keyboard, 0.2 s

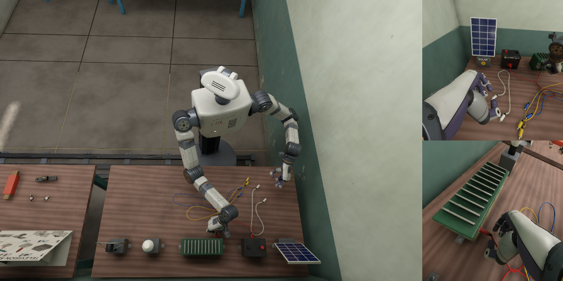R 88 1470 78, 25 92 -31, -97 25 -5, 12, tips 17 28 106, 17 66 107, 6 44 74, -10 40 66, -21 39 60. L 405 1339 351, -59 78 -21, -33 0 94, 11, tips 17 -29 106, 18 -65 108, 6 -43 74, -10 -40 66, -22 -39 60. Base. Camera 1518, 3 91 41, 100 -4 0

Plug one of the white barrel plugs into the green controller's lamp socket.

R> d10 r11 w17 k1 q8 j1
